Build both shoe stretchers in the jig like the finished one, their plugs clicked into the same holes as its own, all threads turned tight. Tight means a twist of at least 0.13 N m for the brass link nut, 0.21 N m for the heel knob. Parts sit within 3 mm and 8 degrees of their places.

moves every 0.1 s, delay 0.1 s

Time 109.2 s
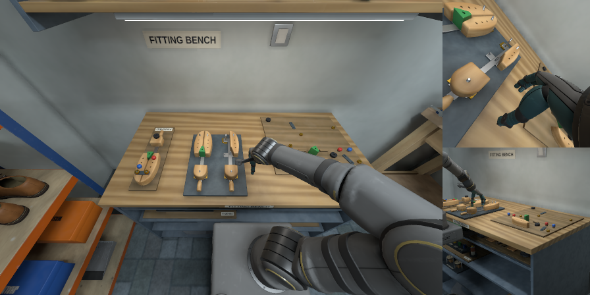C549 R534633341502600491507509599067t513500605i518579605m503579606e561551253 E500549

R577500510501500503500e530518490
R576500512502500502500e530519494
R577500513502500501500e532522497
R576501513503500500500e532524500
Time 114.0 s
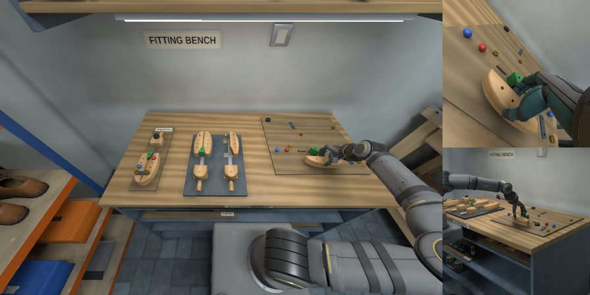C549 R616640353500600500506500600038t513513604i517564605m503564605e595581253 E500549

R500451501
R500445501e493489500
R499447501
R499457500
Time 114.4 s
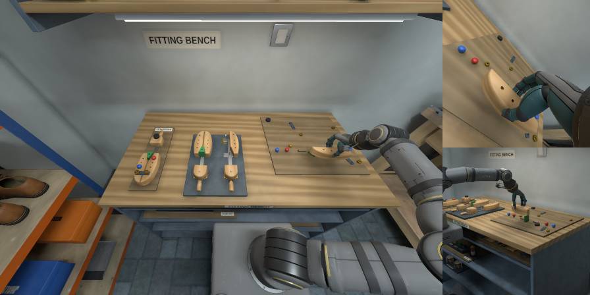C549 R616623353500600500506500600038t513513604i517564605m503564605e593576252 E500549

R499470500
R500482500
hold
hold
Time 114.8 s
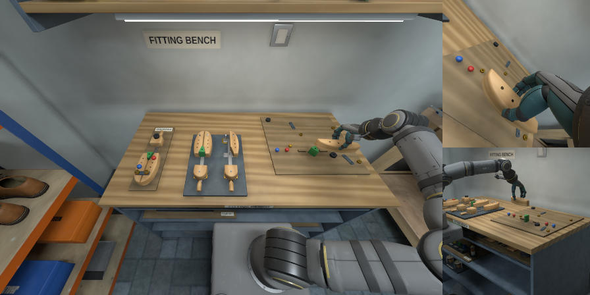C549 R616613353500600500506500600038t513513604i517564605m503564605e591574253 E500549

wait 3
R500500501
hold
R500500501
hold
hold
R500499500
R500494499500502500500
R500486496500505500500
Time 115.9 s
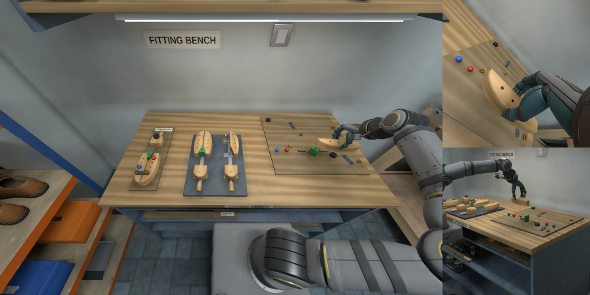C549 R616613353500600500506500600038t513513604i517564605m503564605e591574253 E500549

R499475493500510500500
R497465490500514500500
R493457488500518500500e476476492
R488451487500522500500e469472493
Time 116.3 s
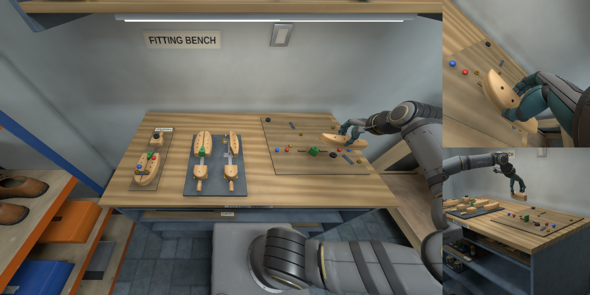C549 R616603350500600500519500598038t513513604i517564605m503564605e587569252 E500549

R481446487500525500500e462469495
R472443490499528500500e454467501
R460443496499530500500e449467508
R447447504500532500500e445470517
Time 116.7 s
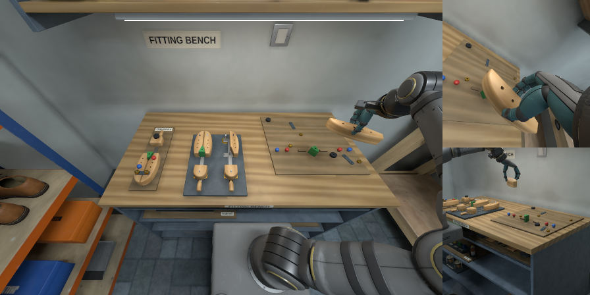C549 R608583345500600500549500587038t513513604i517564605m503564605e574558250 E500549

R436453514500531500500
R428464522500528500500
R421475529500524500500
R413488533500521500500
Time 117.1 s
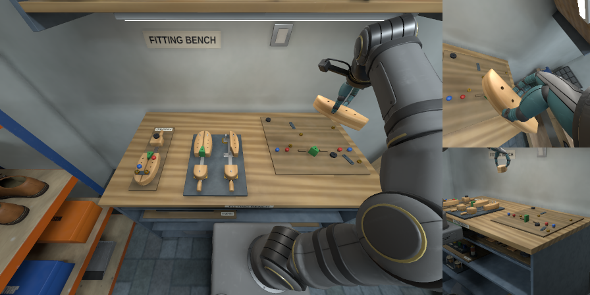C549 R585567350500600500578500563038t513513604i517564605m503564605e554548258 E500549

R405503537500520500500e444502546
R402520539500519500500e450509547
R406538537499519501500e460514547
R413551531499518501500e467518543
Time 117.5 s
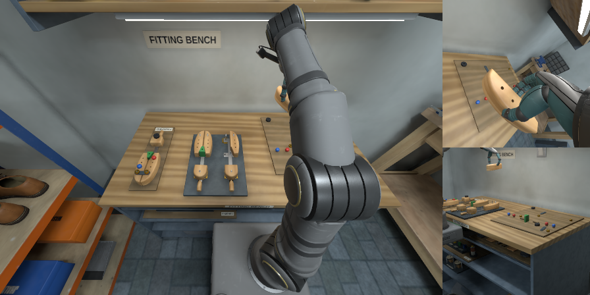C549 R550569364501600500591499541038t513513604i517564605m503564605e534548274 E500549

R422560524500518501500e473521539
R432564516500517501500e477522535
R443563510501517500500e482522531
R454558505501516500500e485521527
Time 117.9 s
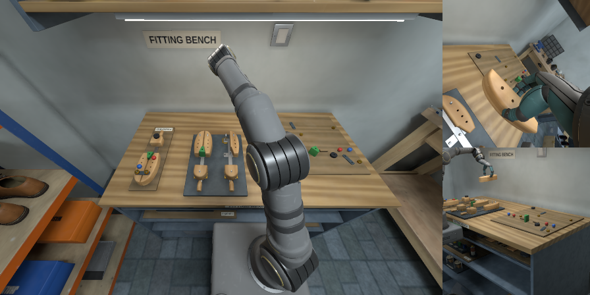C549 R522591372500600499598500519038t513513604i517564605m503564605e523555289 E500549

R465551501500514501500e489519522
R475540499500511501500e492515517
R483528497500508501500e496511511
R491517498500505500500e498506507
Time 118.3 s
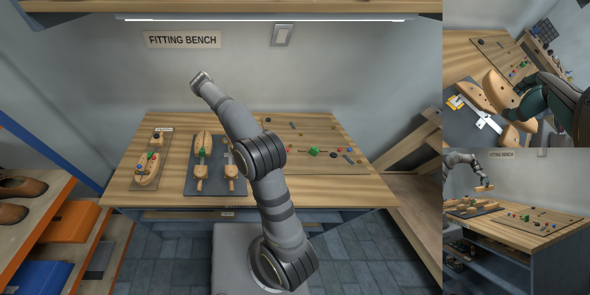C549 R509609372500600500600500503038t513513604i517564605m503564605e518562298 E500549

Re499503503
R500502500
R501499500500500501500
hold
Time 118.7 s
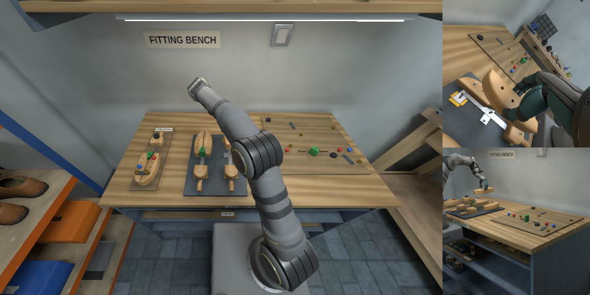C549 R507613372501600500600499499038t513513604i517564605m503564605e517564300 E500549

hold
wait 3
R502498499
hold
hold
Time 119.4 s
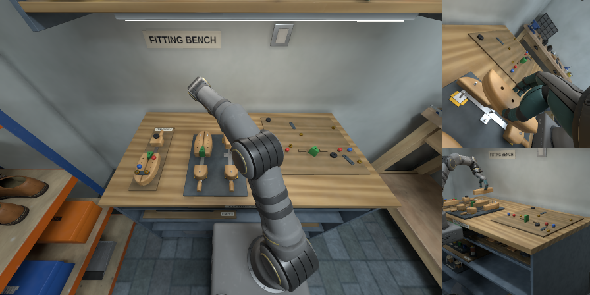C549 R507612372500600500600500499038t513513604i517564605m503564605e518564300 E500549

hold
R499500506
R498502513
R496509522
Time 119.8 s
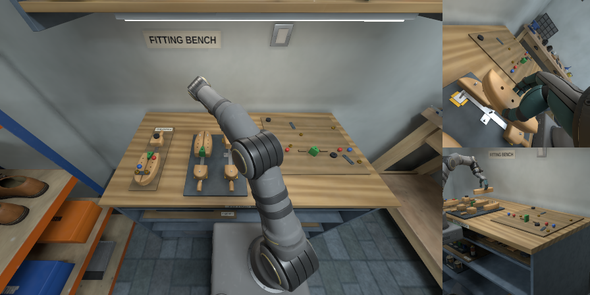C549 R507612373500600500600500500038t513513604i517564605m503564605e517564300 E500549

R494517528
R494529527
R496536521
R498533512501500500500
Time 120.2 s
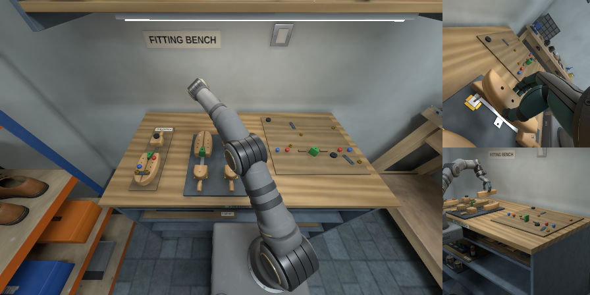C549 R505620382500600499600500499038t513513604i517564605m503564605e514575308 E500549

R500523505
R500512501
R501504499500500500500
hold
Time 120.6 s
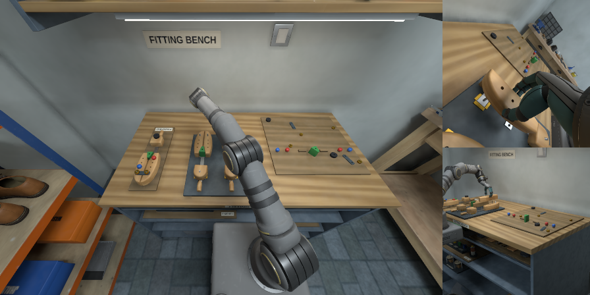C549 R505628384500600500600500499038t513513604i517564605m503564605e513579311 E500549

hold
hold
R501502500499500500500
R501505500498501499500
R501506500
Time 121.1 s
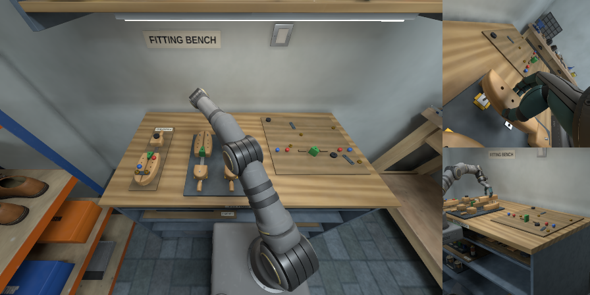C549 R505629384500600499600500499038t513513604i517564605m503564605e513579311 E500549

R501505500
hold
R501501499
hold
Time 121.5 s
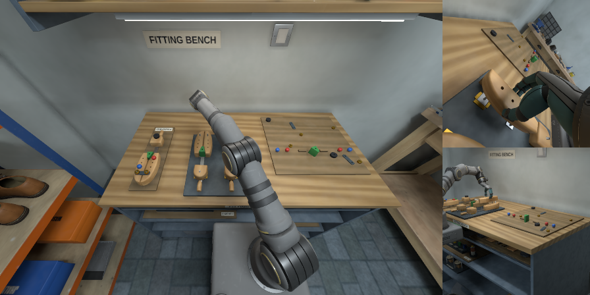C549 R505631384501600498600499498038t513513604i517564605m503564605e512581312 E500549

R502499500
R501499501
R501500502
R500500501
R500500500
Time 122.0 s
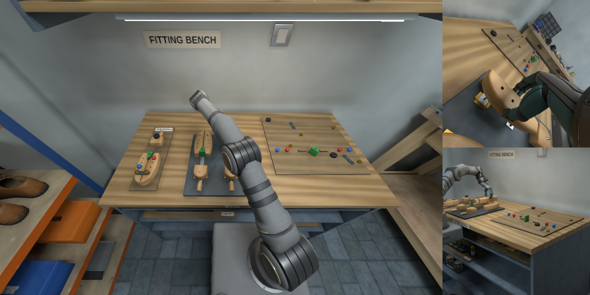C549 R505631384501600498600499498038t513513604i517564605m503564605e512581312 E500549

R500500499
R501501499
hold
hold
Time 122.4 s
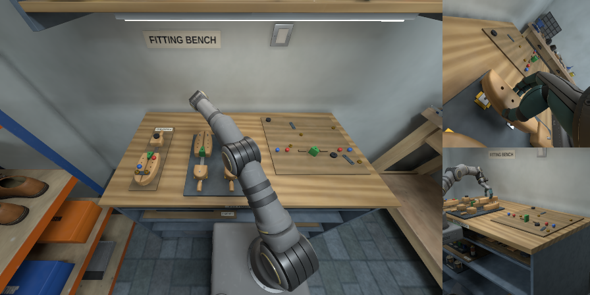C549 R505631384501600498600499498038t513513604i517564605m503564605e512581312 E500549

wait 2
R501501500
R501503499
R501505499499500500500
R501505500
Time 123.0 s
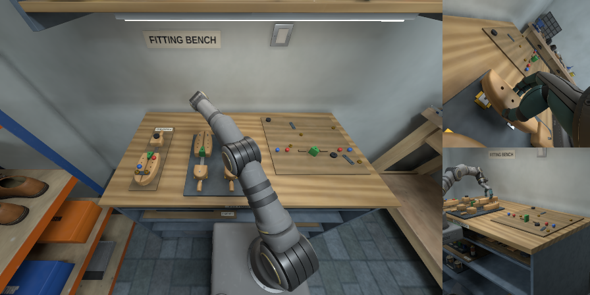C549 R505632384501600498600499498038t513513604i517564605m503564605e512581312 E500549

R501506500
R501506500
R501505500
R501505500
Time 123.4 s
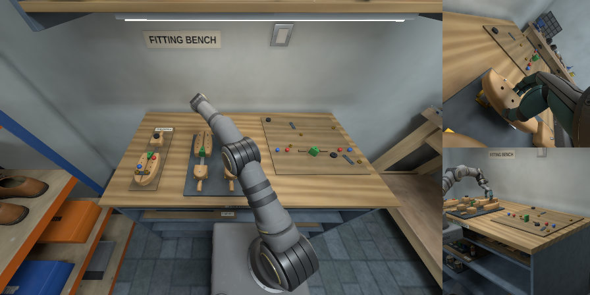C549 R505634384501600497600499498038t513513604i517564605m503564605e512582312 E500549

R501505500
R501505500
R501505500
R501505500
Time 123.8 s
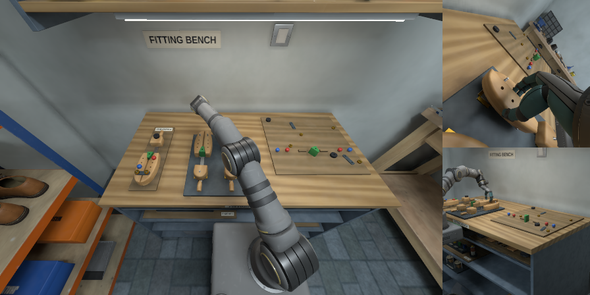C549 R505637384501600497600499498038t513513604i517564605m503564605e512582313 E500549

R501505500
R501505500
hold
R501501500
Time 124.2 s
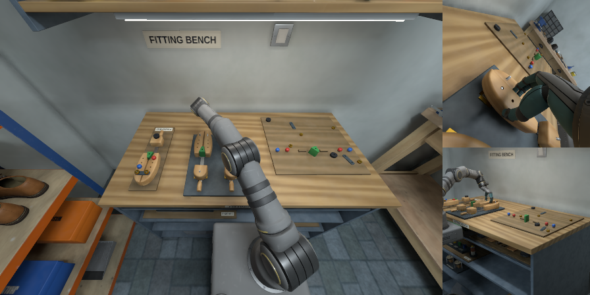C549 R505639384501600497600499498038t513513604i517564605m503564605e512583313 E500549

hold
hold
Rt501510498i500494499m500496499
Rt500499500i500499500m500499500
Ri500501500m500501500
